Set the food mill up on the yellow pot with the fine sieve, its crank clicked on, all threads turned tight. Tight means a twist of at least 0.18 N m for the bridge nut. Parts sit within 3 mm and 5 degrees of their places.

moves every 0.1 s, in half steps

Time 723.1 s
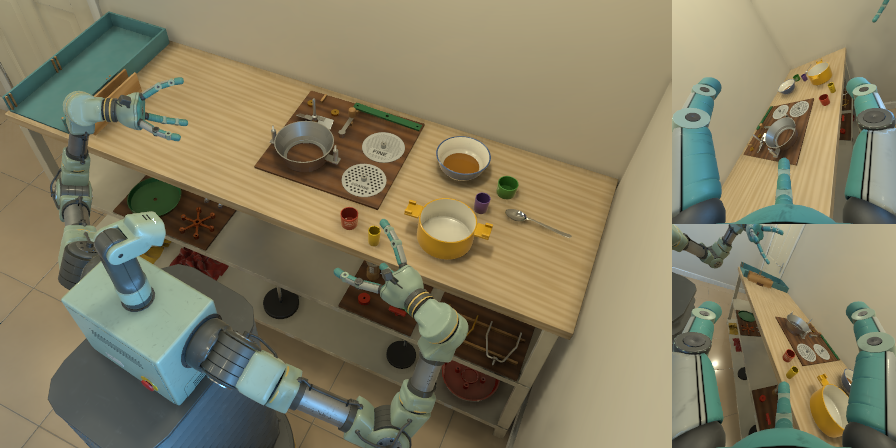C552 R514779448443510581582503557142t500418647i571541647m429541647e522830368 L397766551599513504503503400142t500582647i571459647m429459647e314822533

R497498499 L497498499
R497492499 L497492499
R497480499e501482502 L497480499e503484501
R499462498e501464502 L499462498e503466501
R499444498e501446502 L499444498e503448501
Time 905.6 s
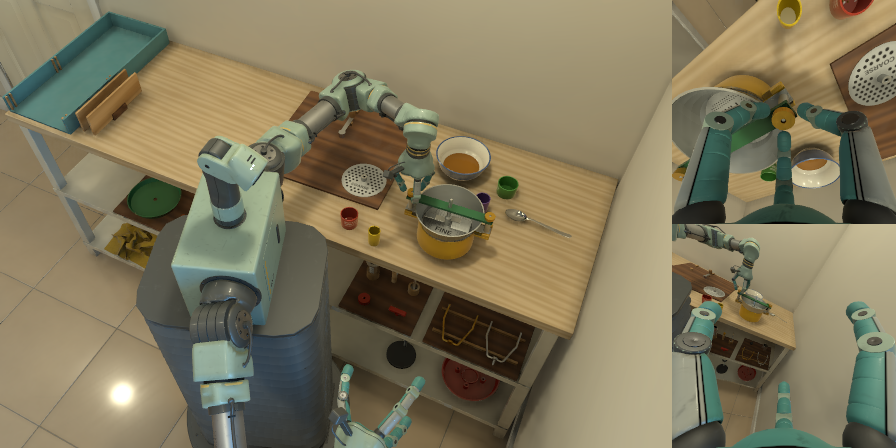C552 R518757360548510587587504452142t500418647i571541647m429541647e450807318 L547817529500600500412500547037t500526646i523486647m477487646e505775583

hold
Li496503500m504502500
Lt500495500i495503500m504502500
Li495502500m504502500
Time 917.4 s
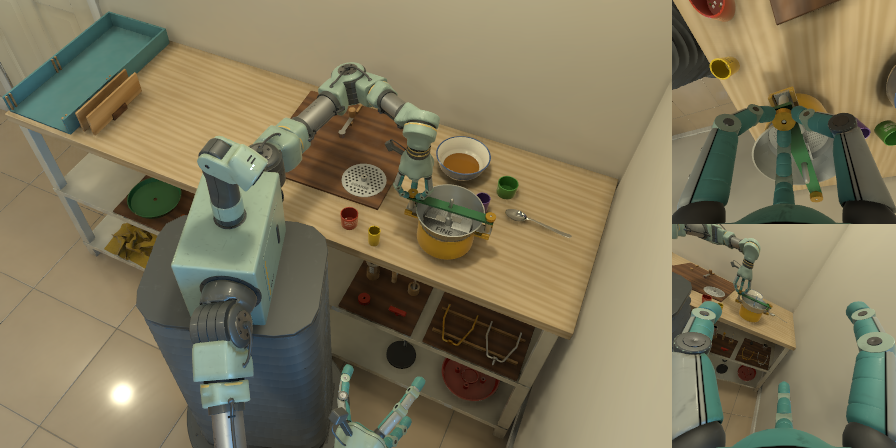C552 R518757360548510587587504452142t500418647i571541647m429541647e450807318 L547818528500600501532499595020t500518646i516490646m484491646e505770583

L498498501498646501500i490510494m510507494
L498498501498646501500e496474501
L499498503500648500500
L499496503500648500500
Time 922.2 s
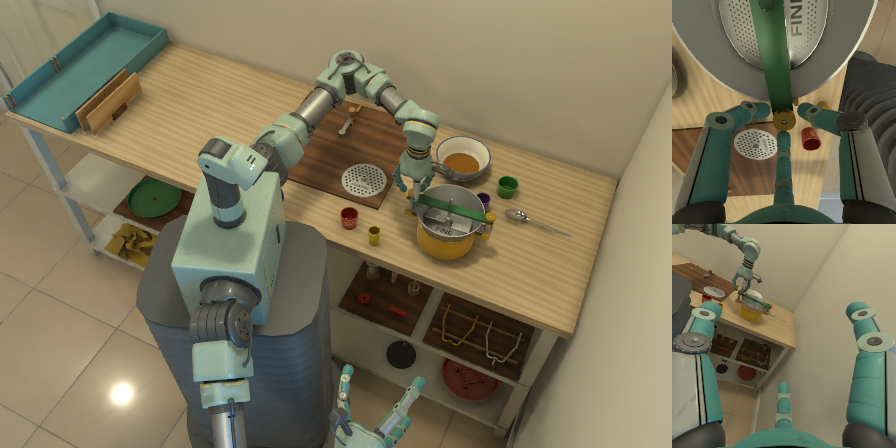C552 R518757360548510587587504452142t500418647i571541647m429541647e450807318 L547818528500600500508500400036t500526647i523487647m478487647e503761584

L498498501500348500500
L498498501500346500500
L496498501500346500500
L498498501502346499500
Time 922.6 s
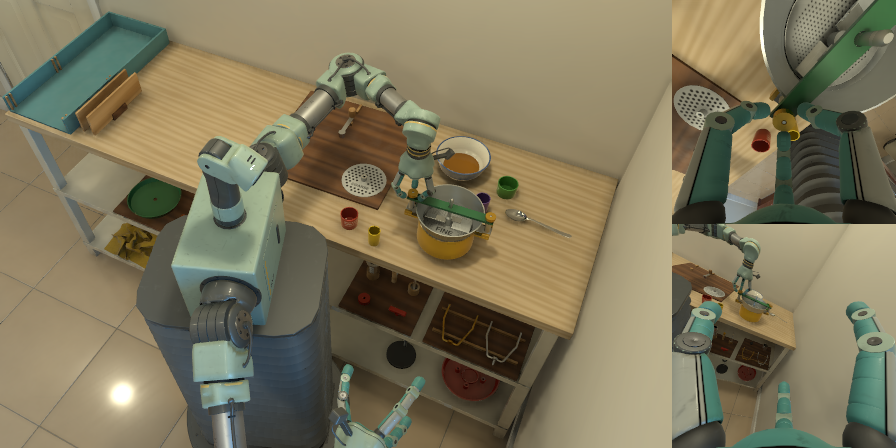C552 R518757360548510587587504452142t500418647i571541647m429541647e450807318 L547818528500600499579500439036t500526647i523487647m478487647e503763584

L498498501502346499500
L498498501502348499500
L498498501500348500500
L498498501500348500500e504510499
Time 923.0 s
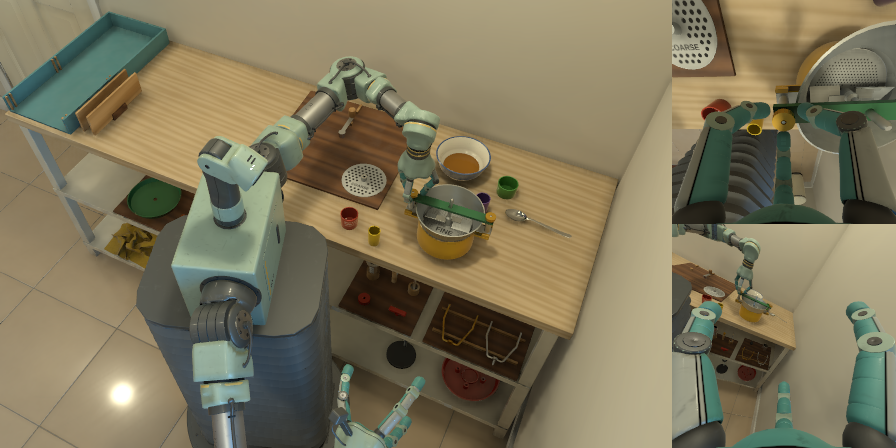C552 R518757360548510587587504452142t500418647i571541647m429541647e450807318 L547818528500600500599500516036t500526647i523487647m478487647e504766584

L496498501500346500500
L498496501500370500500
L498496501500414500500
L498498501
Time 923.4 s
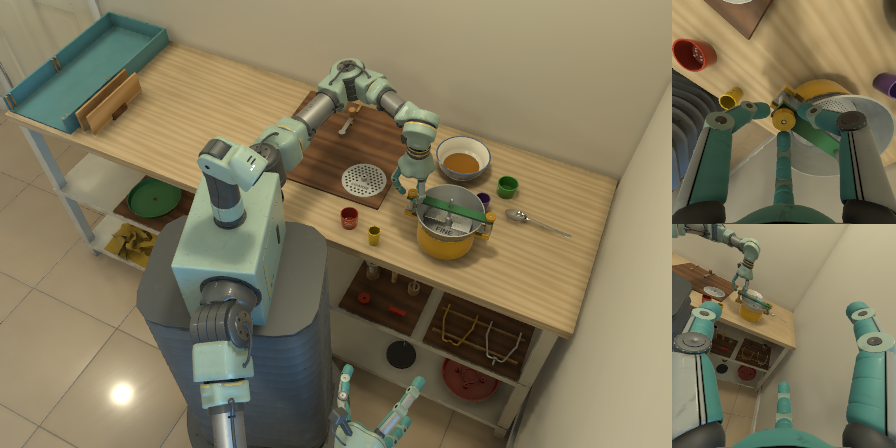C552 R518757360548510587587504452142t500418647i571541647m429541647e450808318 L547818528500600500568500573036t500526647i523487647m478487647e504767584

hold
hold
hold
Lt500496500i496503500m504503500
Lt500495500i495503500
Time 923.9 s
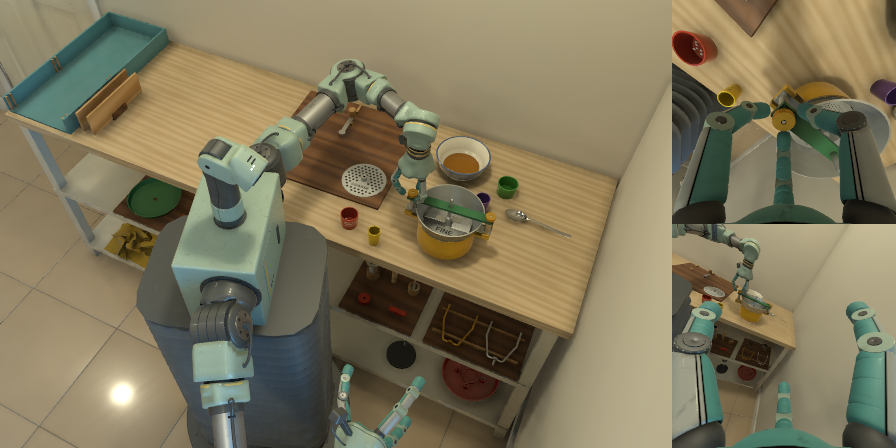C552 R518757360548510587587504452142t500418647i571541647m429541647e450808318 L547818528500600500566500575035t500526647i522487647m478487647e504767584

Lt500495500m504503500
Lt500495500i495503500m505503500
Lt500495500i495503500m505503500
Lt500495500i495503500m502501500
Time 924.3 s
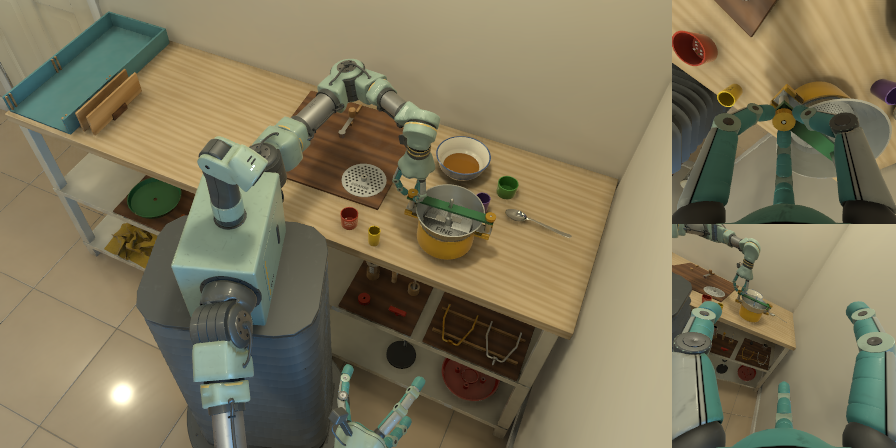C552 R518757360548510587587504452142t500418647i571541647m429541647e450808318 L547818528500600500566500575023t500519647i517490647m482490647e504767584

Lt500497498i495503497m505503497
Lt500490495i486508492m514508492
L498498501500506500500t500486492i482511488m519511489
L498498501499538498500t500487494i483510490m518510490
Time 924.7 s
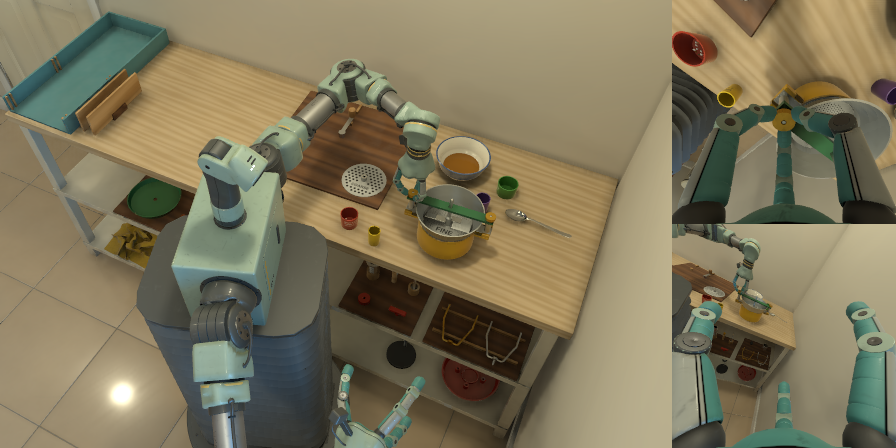C552 R519757360548510587587504452142t500418647i571541647m429541647e450808318 L547818528500600500567500574020t500518646i515491646m483491646e504767584

L498496501499576498500
L496496501499608498500
L497496503500624500500m518508491
L499496503500628500500
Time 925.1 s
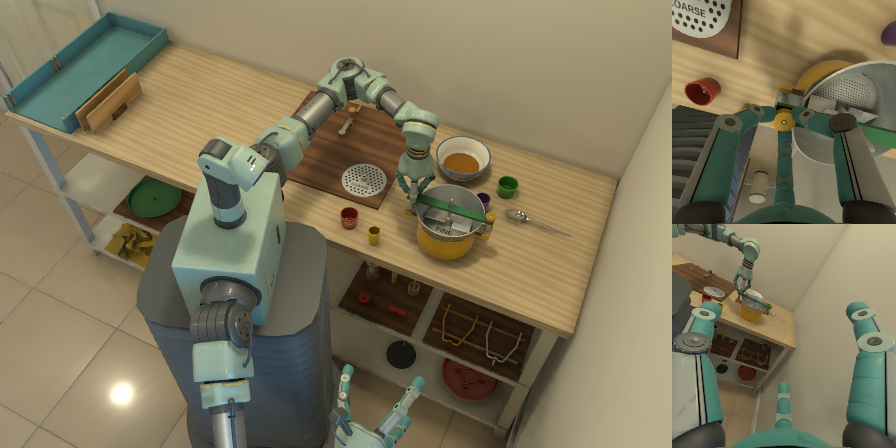C552 R519757360548510587587504452142t500418647i571541647m429541647e450808318 L547818528500600500596500529020t500518646i515491646m483492646e504766584

L499496503500628500500
L496496501500628500500
L496496501500630500500
L496496501500630500500
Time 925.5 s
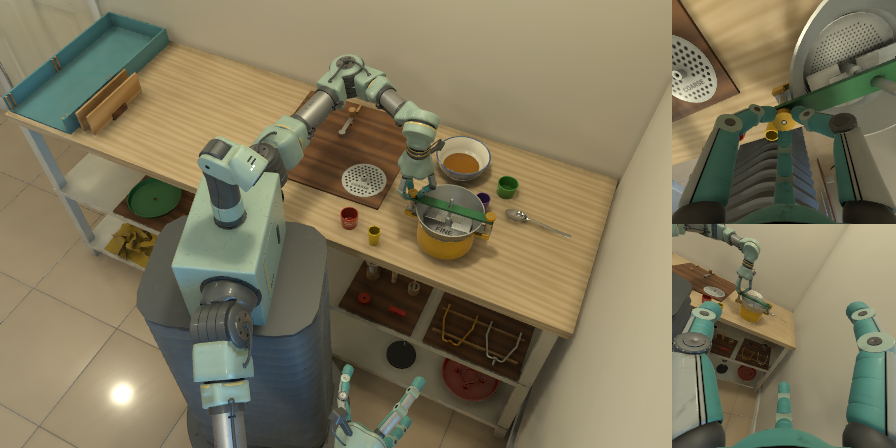C552 R518757360548510587587504452142t500418647i571541647m429541647e450808318 L547818528500600500592500461020t500518646i515491646m483492646e504764584

L496496501500630500500
L496496501500630500500t500485493i482512489m520509489
L496496501499626498500t500487494i484511490m518507491
L499496503500608500500
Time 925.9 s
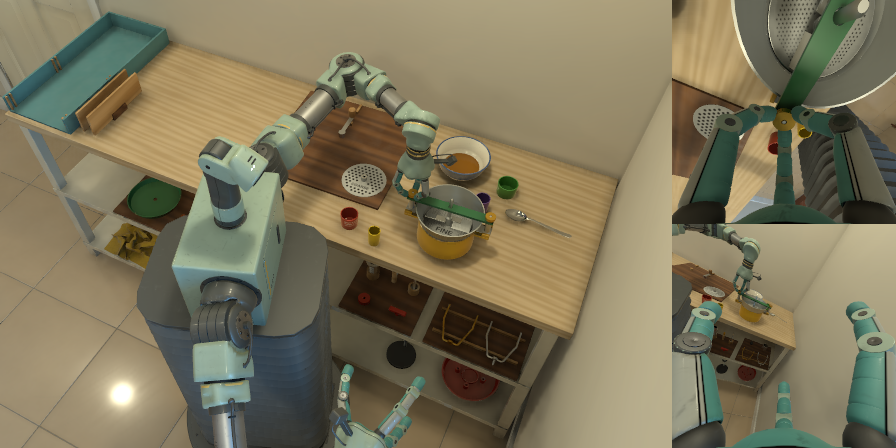C552 R519757360548510587587504452142t500418647i571541647m429541647e450808318 L547818528500600500546500411020t500518646i515491646m484492646e503762584

L499496503500584500500t500486493i483511489m519508490
L499496503500558500500t500487494i484511490m518507491e503490497
L498496501500538500500
L496496501500526500500t500485493i482512489m520508489
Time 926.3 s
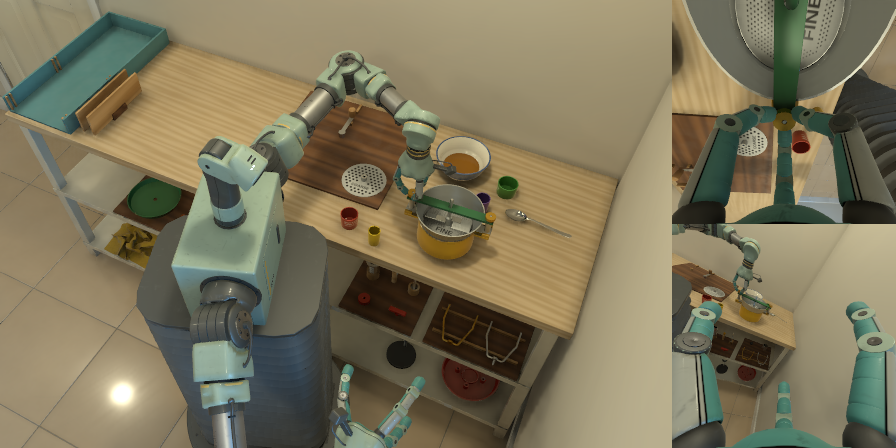C552 R519757360548510587587504452142t500418647i571541647m429541647e450807318 L547818528500600500515500401020t500518646i515491646m483492646e503761584

L496496501500522500500t500483492i480514487m523510487
L496496501500520500500t500481490i478515485m525511485
L496496501500520500500
L498496501500518500500i479516485
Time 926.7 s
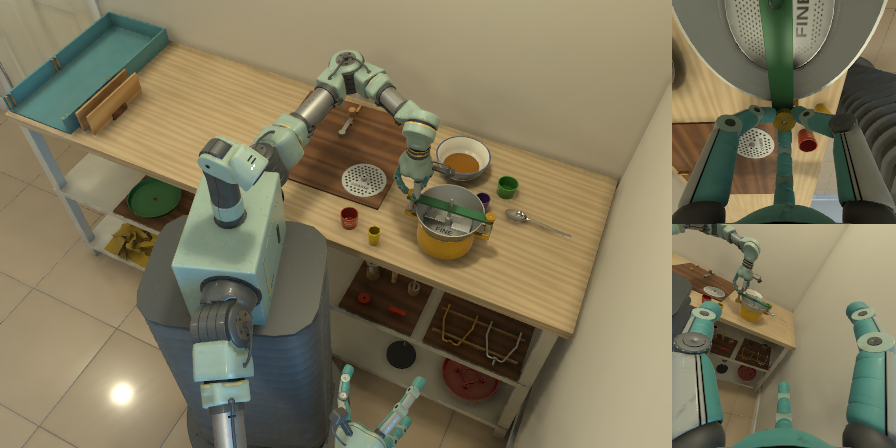C552 R519757360548510587587504452142t500418647i571541647m429541647e450807318 L547818528500600500504500400019t500518646i514490646m484492646e503760584

L498496501500518500500
L498496501499518498500
L498496501499520498500
L498496501499520498500
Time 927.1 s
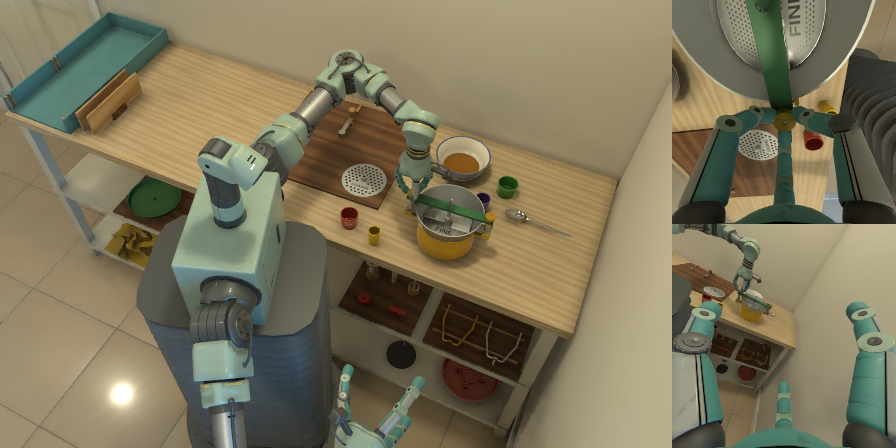C552 R519757360548510587587504452142t500418647i571541647m429541647e450807318 L547818528500600500494500400019t500518646i513490646m484491646e503760584

L498496501500520500500i481518485m525510485
L496496501500518500500
L496496501500518500500
L496496501500520500500
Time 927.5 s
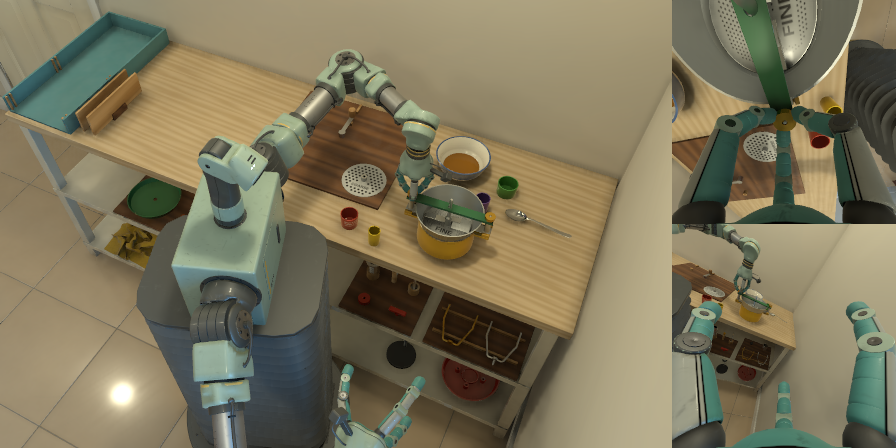C552 R519757360548510587587504452142t500418647i571541647m429541647e450807318 L547818528500600500484500401019t500518646i513490646m485490646e503760584

L498496501500520500500
L498496501500520500500
L498496501500520500500i482519486m523512486
L498496501500520500500
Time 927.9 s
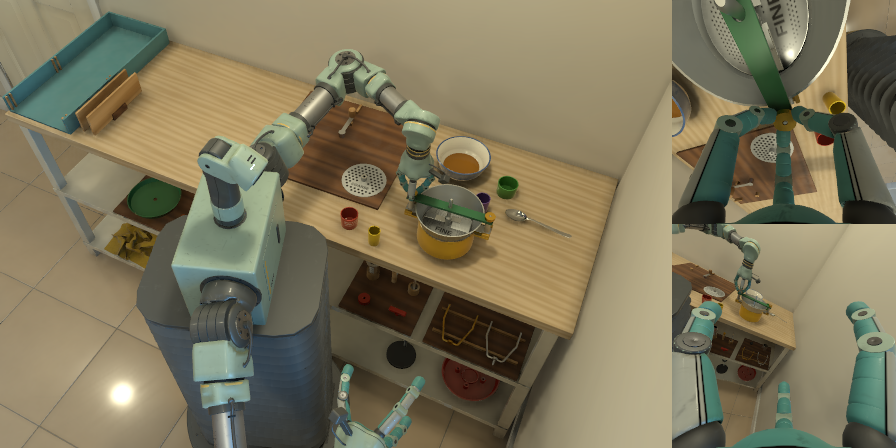C552 R518757360548510587587503452142t500418647i571541647m429541647e450807318 L547818529500600500474500403019t500518646i513490646m485490646e503760584

L498496501500518500500
L498496501500514500500
Li484520486
hold
